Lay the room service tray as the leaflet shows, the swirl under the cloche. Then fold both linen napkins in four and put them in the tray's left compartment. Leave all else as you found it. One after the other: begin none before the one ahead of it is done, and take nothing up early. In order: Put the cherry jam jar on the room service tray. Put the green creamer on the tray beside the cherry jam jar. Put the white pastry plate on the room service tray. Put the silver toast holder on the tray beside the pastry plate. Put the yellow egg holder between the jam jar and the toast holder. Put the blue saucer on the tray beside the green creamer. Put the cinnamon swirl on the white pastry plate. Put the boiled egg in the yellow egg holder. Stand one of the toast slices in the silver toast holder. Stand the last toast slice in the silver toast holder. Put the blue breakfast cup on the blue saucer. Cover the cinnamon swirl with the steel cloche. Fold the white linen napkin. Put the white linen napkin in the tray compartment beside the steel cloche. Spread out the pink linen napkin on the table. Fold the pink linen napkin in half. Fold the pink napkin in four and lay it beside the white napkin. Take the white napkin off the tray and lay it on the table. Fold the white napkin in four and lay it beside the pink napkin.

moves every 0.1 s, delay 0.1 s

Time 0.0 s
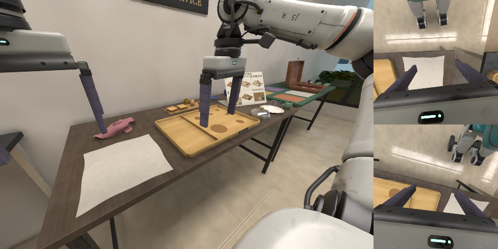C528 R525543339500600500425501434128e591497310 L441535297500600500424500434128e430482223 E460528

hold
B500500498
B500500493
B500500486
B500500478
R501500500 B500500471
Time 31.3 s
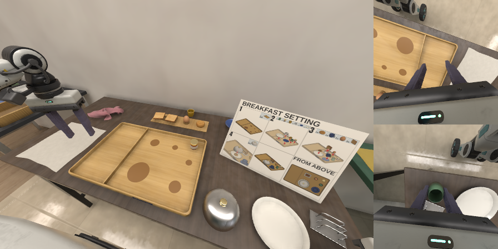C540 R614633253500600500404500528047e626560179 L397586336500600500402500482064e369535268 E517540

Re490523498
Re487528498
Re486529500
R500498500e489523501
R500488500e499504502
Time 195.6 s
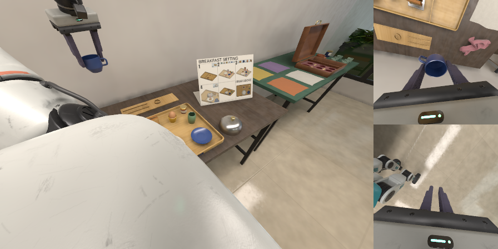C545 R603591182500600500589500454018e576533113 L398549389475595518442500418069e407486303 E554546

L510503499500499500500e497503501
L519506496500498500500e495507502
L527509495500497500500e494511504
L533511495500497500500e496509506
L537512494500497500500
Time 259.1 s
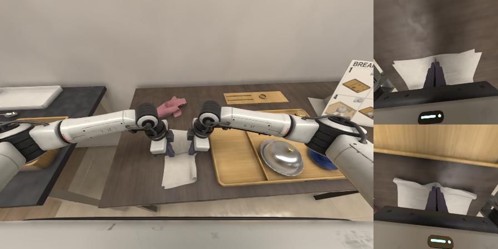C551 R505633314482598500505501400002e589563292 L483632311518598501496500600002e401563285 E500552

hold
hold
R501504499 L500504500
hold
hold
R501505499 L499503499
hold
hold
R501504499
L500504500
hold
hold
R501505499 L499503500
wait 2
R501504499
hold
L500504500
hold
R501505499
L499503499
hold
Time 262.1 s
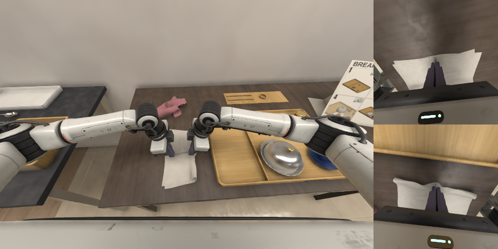C551 R505633314482598499505500400002e589563293 L483632311518598501496500600002e401563284 E500552

R501504499500501500540 L499503499499500500540
R501504499499500500539 L500503499500500500540
R501503499 L500502500500500500530
hold
hold
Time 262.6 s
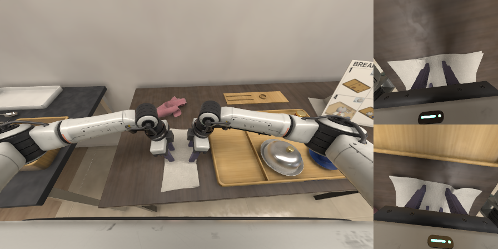C551 R505633313482598499504500400067e589563292 L483632311518598500496500600042e401563284 E500552

R501504500
hold
R501503500
hold
hold
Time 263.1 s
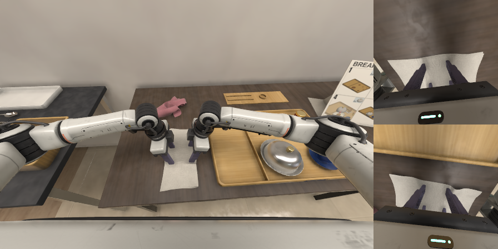C551 R505633313482598499504500400067e589563292 L483632311518598501496500600067e401563284 E500552

L499503501
hold
hold
R501504500
hold
R501503500
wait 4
R503499499500500498500 L498499501500500502500
R504496499500500496500 L497495501500500504500
R503493499500500495500 L497494501500500505500
R504494499500501495500 L496494500500500505500
R504497500500500494500 L497497501500500506500
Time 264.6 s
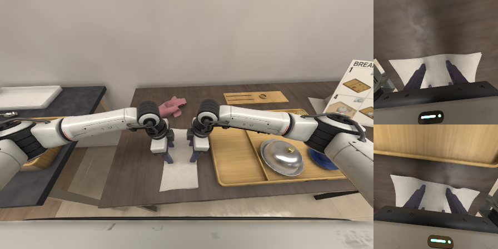C551 R507631313487599499504500400068e587561294 L482630311512599501496500600068e403561286 E500552

R503499500500500494500 L497499501500500506500
R503500500500500494500 L497500500500500506500
R503500500501500495500 L497500500500500505500
R502501500501500496500 L498501500500500504500
R502502500500500496500 L498502500500500504500
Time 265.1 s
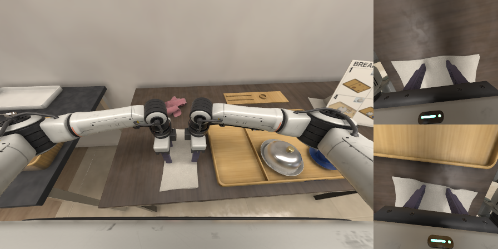C551 R508630313498600500504500400068e583560296 L480630311502600500496500600068e407560289 E500552

R501504500 L499504500
R500506500 L499506500
L500505499
hold
hold
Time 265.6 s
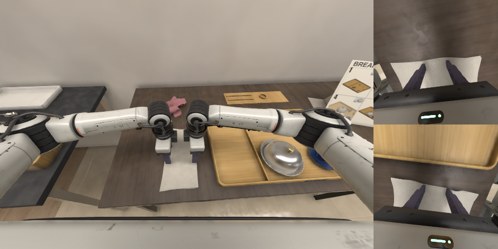C551 R509632313501600500504500400068e581561296 L480632311499600500496500600068e408561290 E500552

hold
R500502500 L500502500
R500506500 L500504500
R500508500 L500504500
R500507500 L500503500
hold
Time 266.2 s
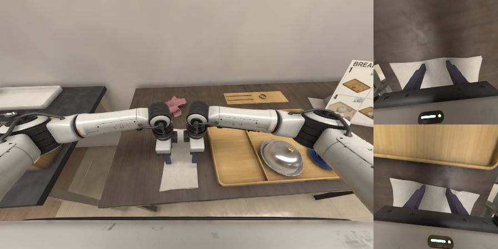C551 R509634313500600500504500400068e581561296 L480633311500600501496499600068e408562290 E500552

L500503500
R500506500 L500504500
R500505500
hold
hold
R500504500
hold
hold
R500505500
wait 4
R500505500500500500490 L500503500500499500490
R500505500500500500490 L500504500500499500490
R500504500500500500490 L500504500500500500490
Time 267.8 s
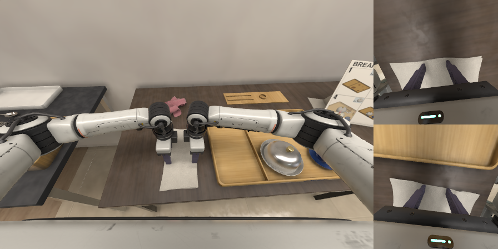C551 R509634313500600500504500400068e581561296 L480633311499600500496500600060e408562290 E500552

L499504500500500500490
R500505500500500499490 L499504500500500500490
R500505500500500499490 L499504500500500500490
R500505500500500500490 L499504500500500500490
R501505500500500500490 L499504500500500500490
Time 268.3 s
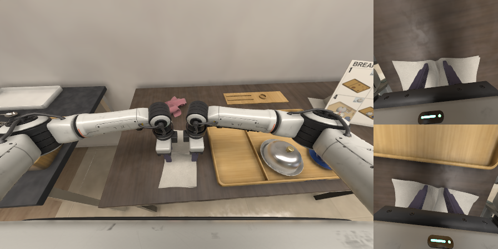C551 R508634313500600500504500400049e581561296 L480633311500600500496500600049e408562290 E500552

R501505500500500499490 L499504500500500500490
R501505500500500499490 L499505501500500500490
R501505500500500500490 L499505501500500500490
R502505500500501500490 L499504500500500500490
R502505500500501499490 L499504500500500501490
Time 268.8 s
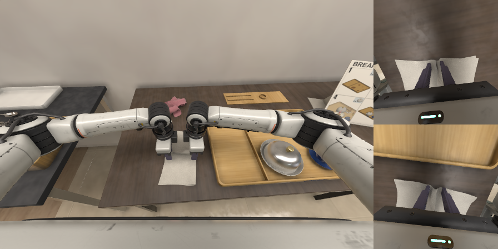C551 R508634313500600500504500400030e581561296 L480633312500600500496500600021e408562290 E500552

R502505500500500499490 L499505500499500501490
R502505500500500499490 L499505500499500500490
R502505500500500499490 L499505500500500500494
R502505500500500499490 L499505500500500500494
R501506500500500499494
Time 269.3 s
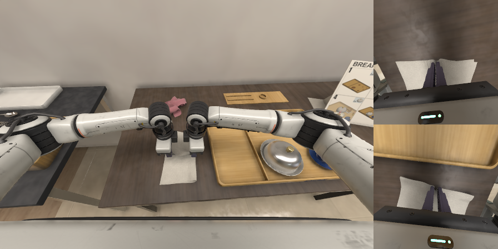C551 R508634313500600500504500400012e581561296 L480633312500600500496500600003e408562290 E500552

R501505500499500499494
hold
hold
R502506499
hold
hold
R502505499
L499506499
hold
R502506499 L499505499
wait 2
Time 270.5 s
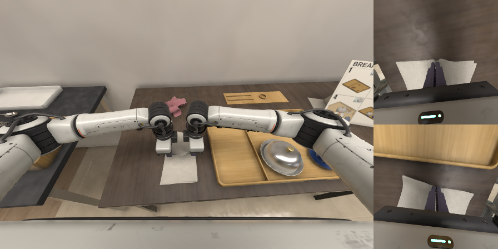C551 R508634313500600500504500400004e581561296 L480633312500600500496500600003e408562290 E500552

hold
L499506500
R502505499
hold
R502506499 L499505499
hold
hold
hold
hold
R502505499 L499506500
hold
R502506499
L499505500
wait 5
R502505499
L499506500
R502506499
L499505499
hold
hold
R502504499 L499503500
R502502499500500500500 L499501500
R501499499 L499498500
R501495499 L499494499500500499500
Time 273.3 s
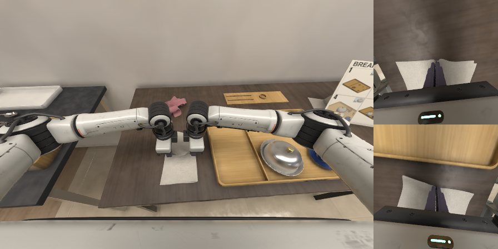C551 R509633313500600500504500400003e582561296 L480633311500600500496500600003e408562289 E500552

R501491499499500500500 L499491500
R501489500499500501500 L500490500500500499500
R501489500500500501500 L500490500
R500490500500500501500 L500490500500500499500
R500492500500500501495 L499492500
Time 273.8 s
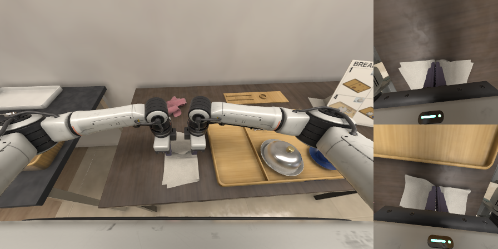C551 R509628312498600500504500400003e583559296 L480628311502600500496500600003e406559289 E500552

R500493500 L499493500
R500494500 L500494500
R500496500 L500496500
R500498500 L500498500499500499500
hold
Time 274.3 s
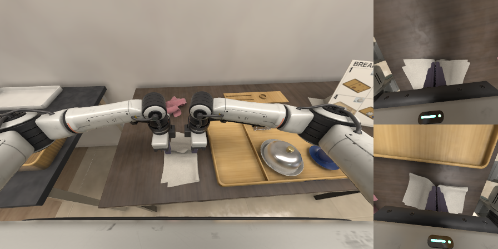C551 R509625312498600500504500400003e583558296 L480624311503600500496500600003e406558289 E500552

hold
hold
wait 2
R501499500500500501500 L500499500
R501497500 L500497500
R500495500 L500495500
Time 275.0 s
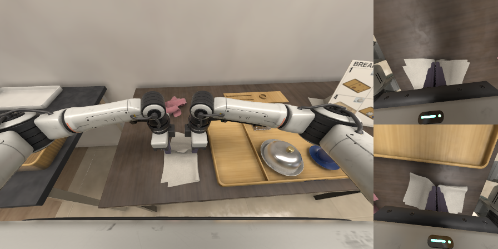C551 R509624312497600500504500400003e584558296 L480623311504600500496501600003e406558289 E500552

R500493500 L500493500
R500491500500500501500 L499492500501500500500
R500490501 L500491500
R500491501 L500491500
R500492500 L500492500500500499500
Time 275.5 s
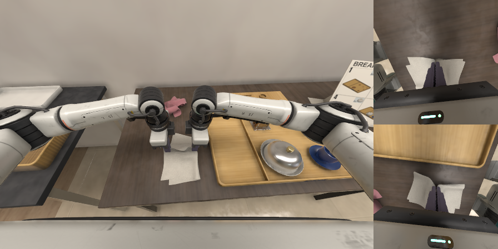C551 R509620313496600500504500400003e584556297 L480619311504600501496500600003e405556290 E500552

R500493500500500501500 L500493500
R500493500 L500494500
R500494501 L500495500
R500496501 L500496500
R500498500
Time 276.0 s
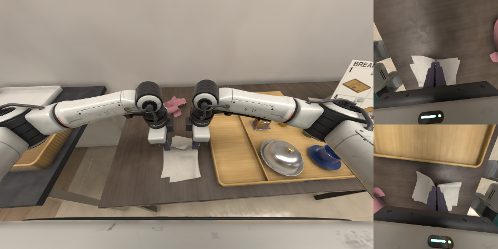C551 R509616313495600500504500400003e585555297 L480616311505600501496499600003e405555290 E500552

hold
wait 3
L500500500500500500540
L500500500500500500540
L499500500500500500540
L499500500500500500540
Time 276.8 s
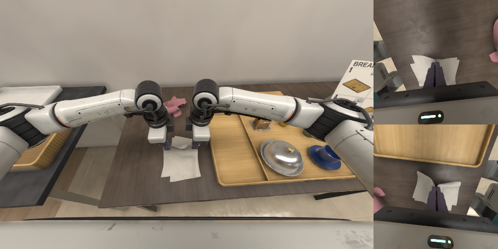C551 R509616313495600500504500400003e585554297 L480616311505600501496500600003e405555290 E500552

L500500500500500500540
L501500500500500500540
L500500500500500500540
L500500500500500500540
L500500500500500500534
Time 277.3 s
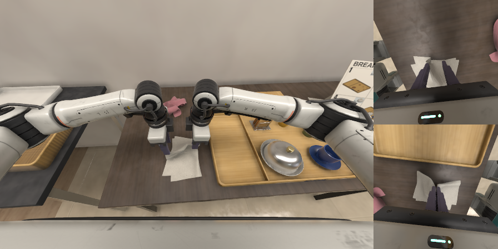C551 R509616313495600500504500400003e585554297 L480616311505600501496500600072e405555290 E500552

hold
hold
hold
hold
hold
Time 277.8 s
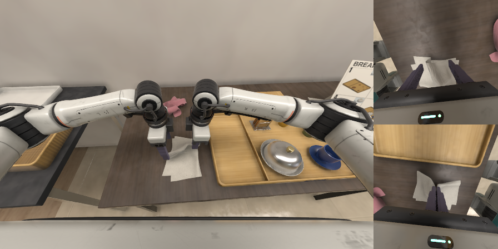C551 R509616313495600500504500400003e585554297 L480616311505600501496500600085e405555290 E500552

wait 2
R501504500
R502509500
R503513500
R504514501
R504514500
